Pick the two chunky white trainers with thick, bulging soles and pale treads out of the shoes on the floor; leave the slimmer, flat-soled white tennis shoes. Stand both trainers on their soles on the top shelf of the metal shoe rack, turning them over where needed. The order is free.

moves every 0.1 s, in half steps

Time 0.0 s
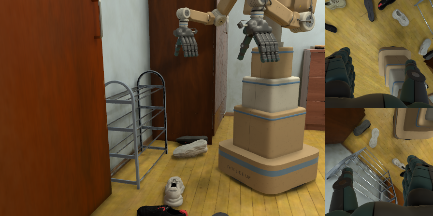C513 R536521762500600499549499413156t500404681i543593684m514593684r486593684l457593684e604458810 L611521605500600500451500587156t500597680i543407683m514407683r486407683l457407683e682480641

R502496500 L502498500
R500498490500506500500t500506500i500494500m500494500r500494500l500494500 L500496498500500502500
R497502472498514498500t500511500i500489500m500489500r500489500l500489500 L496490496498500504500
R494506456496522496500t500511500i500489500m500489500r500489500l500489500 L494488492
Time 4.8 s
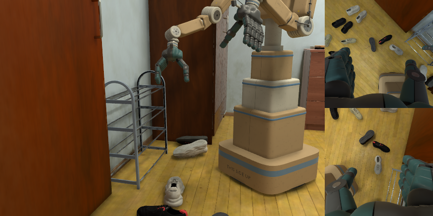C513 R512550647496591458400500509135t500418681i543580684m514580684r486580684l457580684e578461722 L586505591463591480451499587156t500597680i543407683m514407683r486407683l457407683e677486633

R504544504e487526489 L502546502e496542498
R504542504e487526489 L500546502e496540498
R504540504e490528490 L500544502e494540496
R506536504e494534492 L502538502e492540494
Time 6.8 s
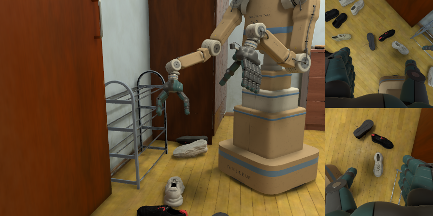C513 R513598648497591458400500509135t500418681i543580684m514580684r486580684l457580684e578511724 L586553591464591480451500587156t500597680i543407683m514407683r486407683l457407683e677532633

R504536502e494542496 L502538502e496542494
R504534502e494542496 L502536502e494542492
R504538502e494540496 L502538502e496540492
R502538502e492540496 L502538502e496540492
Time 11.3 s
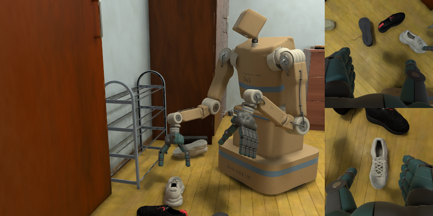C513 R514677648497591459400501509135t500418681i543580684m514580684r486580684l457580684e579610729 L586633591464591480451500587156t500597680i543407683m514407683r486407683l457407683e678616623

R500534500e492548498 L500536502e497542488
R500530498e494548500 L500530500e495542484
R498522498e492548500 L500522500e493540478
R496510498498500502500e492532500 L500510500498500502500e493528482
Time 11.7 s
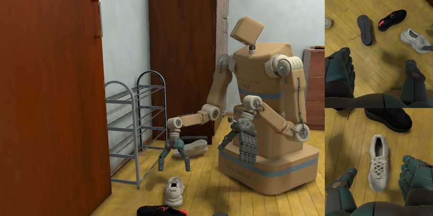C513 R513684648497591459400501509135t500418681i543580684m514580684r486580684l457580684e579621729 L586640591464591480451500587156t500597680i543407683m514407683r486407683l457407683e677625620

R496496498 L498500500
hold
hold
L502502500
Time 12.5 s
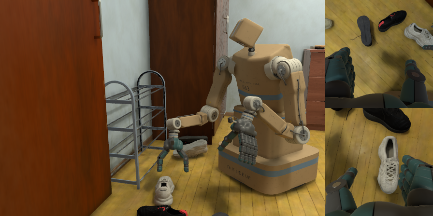C513 R510685647496591458400500509131t500420681i543577684m514577684r486577684l457577684e576621729 L586640591463591480451500587156t500597680i543407683m514407683r486407683l457407683e677626619

R444532490500496500500t500504500i500496500m500496500r500496500l500496500
R449552486t500500499i500501500m500501500r500501500l500501500
R465566481t500509501i500497500m500497500r500497500l500497500
R479570481t500502500
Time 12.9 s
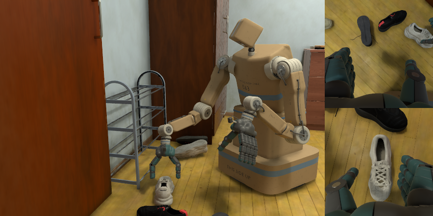C513 R499696644498591458400501506126t500423681i543575684m514575684r486575684l457575684e564614722 L586640591463591480451500587156t500597680i543407683m514407683r486407683l457407683e677626619

R491562484t500508501
R497548488t500499500i500501500m500501500r500501500l500501500
R502536492i500499500m500499500r500499500l500499500
R504526492
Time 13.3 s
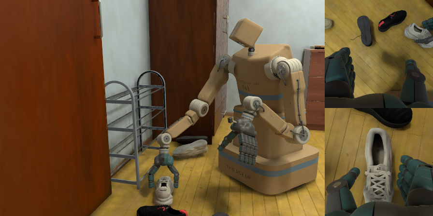C513 R498708641498591458400501506121t500427681i543573684m514573684r486573684l457573684e557607713 L586640591463591480451500587156t500597680i543407683m514407683r486407683l457407683e677626619

R504516494498500502500
R504506498e464444452
R504498504e472454461
hold
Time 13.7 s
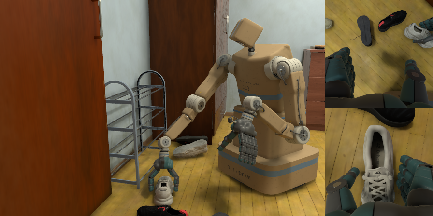C513 R498712639498590457400500506121t500426681i543572684m514572684r486572684l457572684e551597704 L586640591463591480451500587156t500597680i543407683m514407683r486407683l457407683e677626619

R508492508502500500500
hold
hold
Rt500502500i500497500m500497500r500497500l500497500
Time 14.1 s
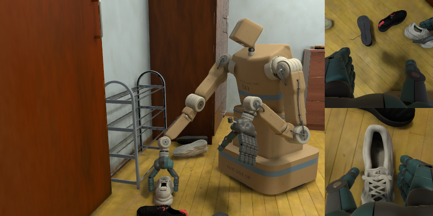C513 R498712639497590457400500506121t500426681i543572684m514572684r486572684l457572684e551596703 L586640591463591480451500587156t500597680i543407683m514407683r486407683l457407683e677626619

Rt500508500i500491500m500491500r500491500l500491500
Rt500510500i500489500m500489500r500489500l500489500
Rt500510500i500489500m500489500r500489500l500489500
Rt500510500i500489500m500489500r500489500l500489500
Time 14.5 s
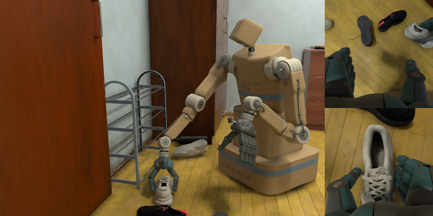C513 R498712639498591458400500506101t500434681i543561684m514561684r486561684l457561684e551596703 L586640591463591480451500587156t500597680i543407683m514407683r486407683l457407683e677626619

Rt500510500i500489500m500489500r500489500l500489500
Rt500510500i500488500m500488500r500488500l500501500
Rt500510500i500488500m500488500r500488500
Rt500510500i500488500m500488500r500488500
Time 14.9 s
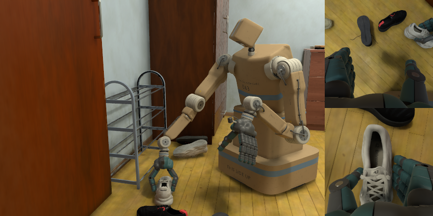C513 R497712640497590457400500506085t500442681i543554684m514554684r486554684l457554684e551596704 L586640591463591480451500587156t500597680i543407683m514407683r486407683l457407683e677626619

Rt500499500i500488500m500488500r500488500
Rt500498499i500488499m500488499r500488499
R508490506i500488499m500488499r500488499
Rt500499499i500488499m500488499r500488499
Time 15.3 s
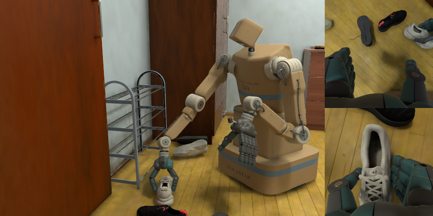C513 R497712639497591458400500506083t500440680i543549684m514549684r486549684l457549684e551596703 L586640591463591480451500587156t500597680i543407683m514407683r486407683l457407683e677626619

Ri500488500m500488500r500488500
Ri500488499m500488499r500488499
Rt500501500i500487499m500488499r500488499
Rt500503500i500499499m500499499r500499499l500499499
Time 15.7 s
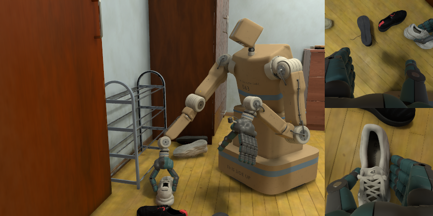C513 R498712639497591458400500506082t500437680i543545684m514545684r486545684l457545684e551596704 L586640591463591480451500587156t500597680i543407683m514407683r486407683l457407683e677626619

Rt500516500i500495499m500495499r500495499l500495499
Rt500528498i500490498m500490498r500490498l500491498
Rt500534496i500487498m500487498r500487498l500488498
R504486504t500532496i500488498m500488498r500488498e511520516
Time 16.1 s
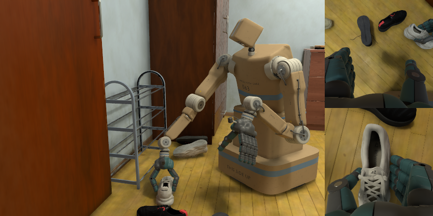C513 R498712639498591458400500505075t500442680i543544683m514544683r486544683l457544683e551596703 L586640591463591480451500587156t500597680i543407683m514407683r486407683l457407683e677626619

R502478504t500531496i500487498m500487498r500487498l500487498e528548539
R502468506l500487498e532552545
R502460508t500529495i500484497m500485497r500485497l500483497e524534535
R498446504t500528495m500484497l500483497
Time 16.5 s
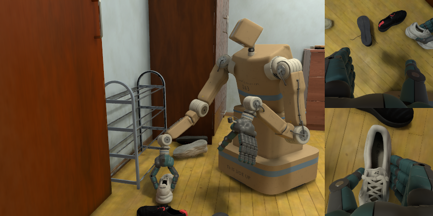C513 R498707641497591458400500506069t500447680i543542683m514542683r486542683l457542683e558607713 L586640591463591480451500587156t500597680i543407683m514407683r486407683l457407683e677626619

R494430508
R491420516
R489418522
R485422525
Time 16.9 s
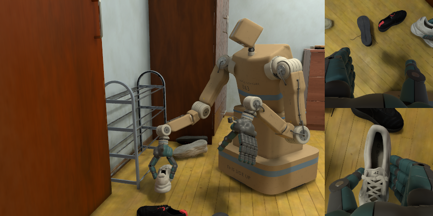C513 R496692645497591458400499507068t500447680i543541683m514541683r486541683l457541683e562613722 L586640591463591480451500587156t500597680i543407683m514407683r486407683l457407683e677626619

R483428529
R483438527
R483450525
R491468516
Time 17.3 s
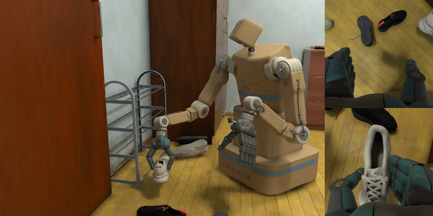C513 R492682651497590458400500506068t500447680i543541683m514541683r486541683l457541683e561614729 L586640591463591480451500587156t500597680i543407683m514407683r486407683l457407683e677626619

R496484506
hold
hold
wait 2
R500490500
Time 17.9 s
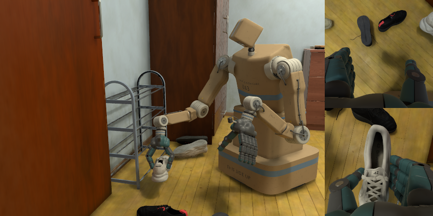C513 R492681651497590457400500506068t500447680i543541683m514541683r486541683l457541683e560613730 L586640591463591480451500587156t500597680i543407683m514407683r486407683l457407683e677626619

R500488500
hold
hold
hold
R500488500 L500492500
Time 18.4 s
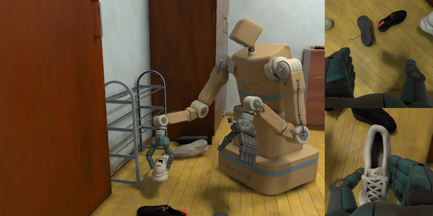C513 R492681651497590457400500506068t500447680i543541683m514541683r486541683l457541683e560613730 L586640591463591480451500587156t500597680i543407683m514407683r486407683l457407683e677626619

R498472500e496478492 L500480500e494486498
R498454500500500502500e498456490 L500462500500500502500e494470504
R498440498e498442490 L500450500e494458506
R500440500e498440490 L500444500e490456500
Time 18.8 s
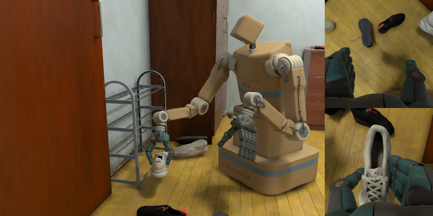C513 R491674650496590457400499506068t500447680i543541683m514541683r486541683l457541683e560606729 L585634590463590479451500587156t500597680i543407683m514407683r486407683l457407683e677620619

R500444502e496442490 L500446500500500500500e488456501
R502450502e498442490 L502454500e492458506
R502454502e498442490 L502460502e496460510
R502454500e497442488 L502458502e494460510
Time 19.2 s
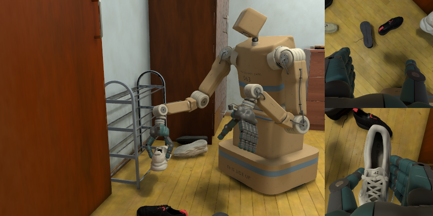C513 R491663650496590457400499506068t500447680i543541683m514541683r486541683l457541683e561595728 L585623590462590479451500587156t500597680i543407683m514407683r486407683l457407683e676611620

R502452502e498442490 L502456500e494458506
R502452502e498442490 L502458500e494458506
R502456504m500487498r500487498l500486498e496442490 L502460500e494458508
R504460504e497440488 L502462502e494458510
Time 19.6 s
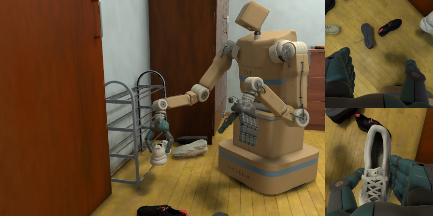C513 R491654650496590457400499506068t500447680i543541683m514541683r486541683l457541683e561584727 L585614590463590479451500587156t500597680i543407683m514407683r486407683l457407683e676602622

R504464504e495438486 L502466502500500498500e497458512
R504474502e493438482 L502478502e499462516
R504488502502500498500e493460482 Le500478510
Re493484488 L502498502500500500500
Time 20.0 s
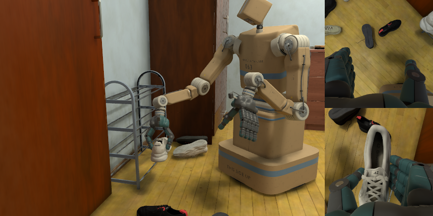C513 R492651651497591458400499506068t500447680i543541683m514541683r486541683l457541683e561573725 L586610591463591480451500587156t500597680i543407683m514407683r486407683l457407683e676595625

R502494504
hold
hold
R502462498500508502500
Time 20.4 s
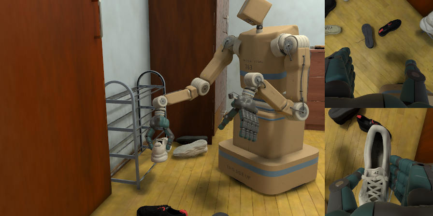C513 R492651651497591458400500506067t500447680i543541683m514541683r486541683l457541683e561574726 L586610591464591480451500587156t500597680i543407683m514407683r486407683l457407683e676596625

R500436494502516502500
R500412490504520504500
R504402492504522504500
R506392492502526506500
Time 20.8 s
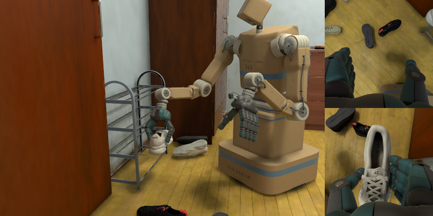C513 R492635649489591461402497520067t500447680i543541683m514541683r486541683l457541683e565577727 L586610591464591480451500587156t500597680i543407683m514407683r486407683l457407683e676596625

R510388492500528506500
R512386489498526506500
R512386491496526508500
R510386492494528508500
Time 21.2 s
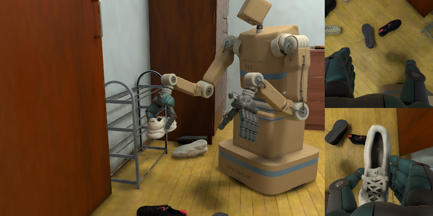C513 R493613648475590464409491540067t500447680i543541683m514541683r486541683l457541683e568579726 L586610591463591480451500587156t500597680i543407683m514407683r486407683l457407683e676596625

R512386493494528506500
R508386496492526508500
R506386498492526510500
R502386504490526510500
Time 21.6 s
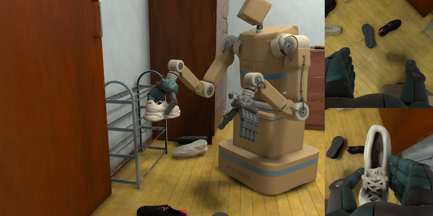C513 R495590647462586465420488559067t500447680i543541683m514541683r486541683l457541683e568578721 L586610591463591480451500587156t500597680i543407683m514407683r486407683l457407683e676596625

R496386510490528510500
R489388520490528510500
R483392527491528512500
R476396537489530515500
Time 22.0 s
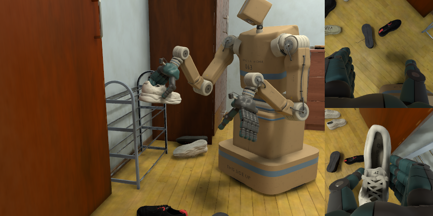C513 R493570650450581468433488573067t500447680i543541683m514541683r486541683l457541683e564573717 L586610591463591480451500587156t500597680i543407683m514407683r486407683l457407683e676596625

R470400543489532515500
R464406548489532515500
R460410552491532512500
R454420558490532510500
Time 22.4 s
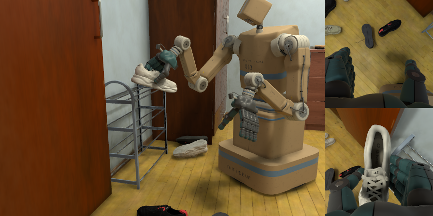C513 R484549661434572476456489589067t500447680i543541683m514541683r486540683l457541683e556566719 L586610591463591480451500587156t500597680i543407683m514407683r486407683l457407683e676596625

R449426562490534508500
R439442565492536504500
R433456563494536500500
R429478563496534492500
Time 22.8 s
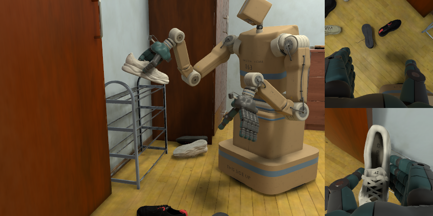C513 R471537674428569490481494598067t500447680i543541683m514541683r486541683l457541683e545556725 L586610591463591480451500587156t500597680i543407683m514407683r486407683l457407683e676596625

R431494563495532486500
R437512563495530482500
R443524561495530480500
R452536556495528480500
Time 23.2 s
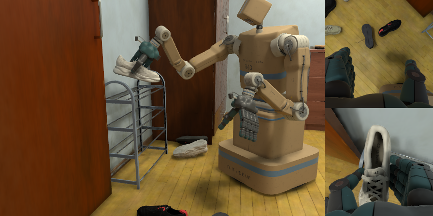C513 R458540686436577502501497600067t500447680i543541683m514541683r486541683l457541683e537545731 L586610591463591479451500587156t500597680i543407683m514407683r486407683l457407683e676596625

R460540552495524480500
R468546549495522482500
R476548543495518484500
R486550537495516486500
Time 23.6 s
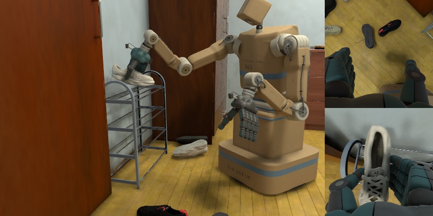C513 R448550698449585511519499598067t500447680i543541683m514541683r486541683l457541683e534540735 L586610591463591479451500587156t500597680i543407683m514407683r486407683l457407683e676596625

R491550530495514488500
R495546522496510490500
R499540514498506494500
R502532508498504496500
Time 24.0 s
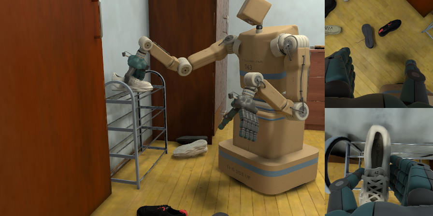C513 R446562704458590512528500596067t500447680i543541683m514541683r486541683l457541683e534541738 L586610591464591479451500587156t500597680i543407683m514407683r486407683l457407683e676596625

R504528506
R504520504
R504510500500500500500
R504500500
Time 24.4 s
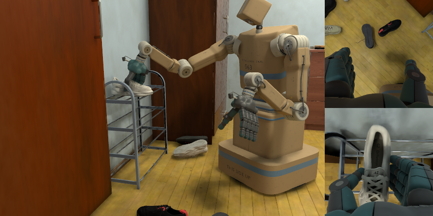C513 R446570705459591512530500596067t500447680i543541683m514541683r486541683l457541683e536544739 L586610591464591479451500587156t500597680i543407683m514407683r486407683l457407683e676596625

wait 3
R504492500
hold
R506490500
hold
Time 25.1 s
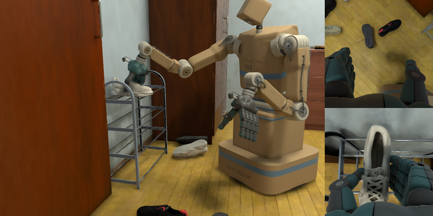C513 R446570705460591513530500596067t500447680i543541683m514541683r486541683l457541683e536544739 L586610591464591479451500587156t500597680i543407683m514407683r486407683l457407683e676596625

hold
R504492500
hold
R502496500t500521497i500489498m500490498r500490498l500490499
Rt500507500i500496500m500497500r500497500l500497500
Rt500499500i500501500m500501500r500501500l500501500
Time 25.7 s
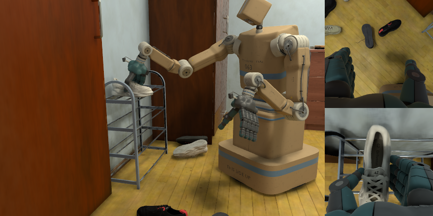C513 R446571705460591513530500596068t500447680i543541684m514541684r486541684l457541684e536545739 L586610591464591479451500587156t500597680i543407683m514407683r486407683l457407683e676596625

Rt500499500i500501500m500501500r500501500l500501500
R504492500t500499500i500502500m500502500r500502500l500502500
Rt500499500i500502500m500502500r500502500l500502500
Rt500497500i500506500m500506500r500506500l500507500
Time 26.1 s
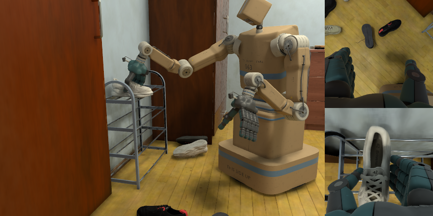C513 R446570705460591513530500596075t500443680i543543684m514543684r486543684l457544684e536544739 L586610591463591479451500587156t500597680i543407683m514407683r486407683l457407683e676596625

Rt500491500i500514500m500514500r500514500l500517499
Rt500485500i500518500m500518500r500518500l500524499
Rt500479499i500520499m500520499r500520499l500523499
Rt500481500i500519500m500519500r500519500l500520500
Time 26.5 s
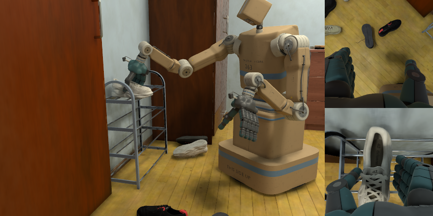C513 R446570705460591512530500596106t500431680i543562684m514562684r486562684l457562684e536544739 L586610591464591479451500587156t500597680i543407683m514407683r486407683l457407683e676596625

Rt500481500i500517500m500517500r500517500l500517500
Ri500513500m500513500r500513500l500513500
Ri500510500m500510500r500510500l500510500
Rt500498500
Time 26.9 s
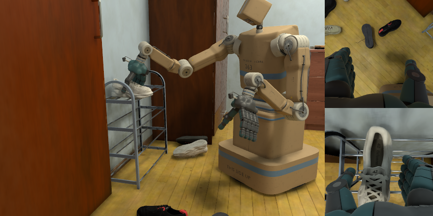C513 R446570705460591512530500596139t500414680i543578684m514578684r486578684l457578684e536544739 L586610591464591479451500587156t500597680i543407683m514407683r486407683l457407683e676596625

hold
R504490500
R506468496500500502500t500501500
R510442492500498504500
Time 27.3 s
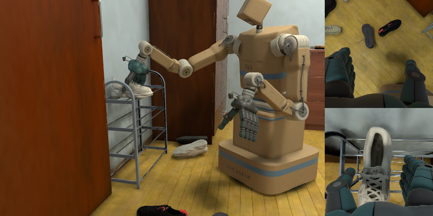C513 R447568705459590512530500596144t500413680i543583684m514583684r486583684l457583684e535544739 L586610591464591479451500587156t500597680i543407683m514407683r486407683l457407683e676596625

R513420487498494508500
R517408483499490512500
R523402475499486518500
R531404469499482524500
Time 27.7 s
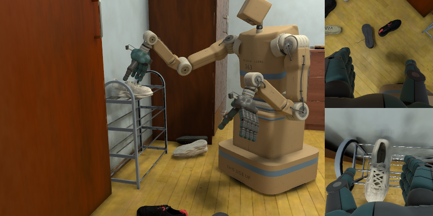C513 R449552702452587509524503597143t500414680i543583684m514583684r486583684l457583684e534541739 L586610591463591479451500587156t500597680i543407683m514407683r486407683l457407683e676596625

R538416462499478526500
R544432460499476526500
R554450456499474526500
R560464451497472524500
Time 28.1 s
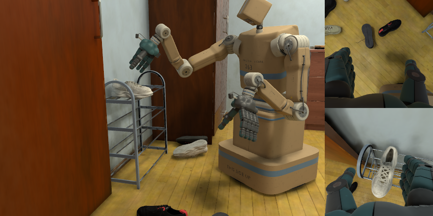C513 R459535692433574497504507600143t500414680i543583684m514583684r486583684l457583684e536545740 L586610591464591480451500587156t500597680i543407683m514407683r486407683l457407683e676596625

R568480445495470522500
R576494445495468520500
R582512442495468516500
R584526444492470510500
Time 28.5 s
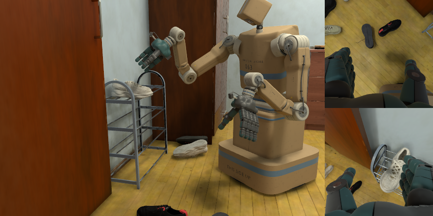C513 R474533680425563479480509598143t500414680i543583684m514583684r486583684l457583684e543557740 L586610591464591480451500587156t500597680i543407683m514407683r486407683l457407683e676596625

R586540446490472506500
R584548452488472503500
R582558458488474499500
R581566467488478497500
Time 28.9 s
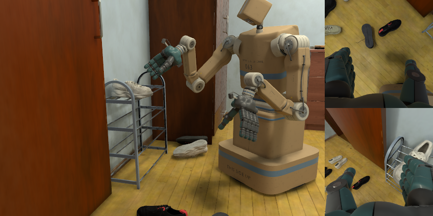C513 R490541671428558462463515592143t500414680i543583684m514583684r486583684l457583684e557573739 L586610591464591480451500587156t500597680i543407683m514407683r486407683l457407683e676596625

R577572477488480495500
R574574487488482493500
R570580499488486491500
R565584511490490490500
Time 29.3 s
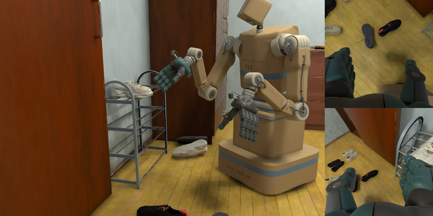C513 R508560667437556446451526584143t500414680i543583684m514583684r486583684l457583684e579588742 L586610591463591480451500587156t500597680i543407683m514407683r486407683l457407683e676596625

R559584523492494492500
R554584536494498492500
R548584546
R544580554500502496500
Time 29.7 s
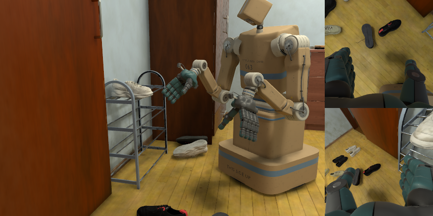C513 R520579674441557442451532581143t500414680i543583684m514583684r486583684l457583684e604596753 L586610591463591480451500587156t500597680i543407683m514407683r486407683l457407683e676596625

R545576560502504496500
R543572564504504496500
R543568570506504498500
R543564572508504498500
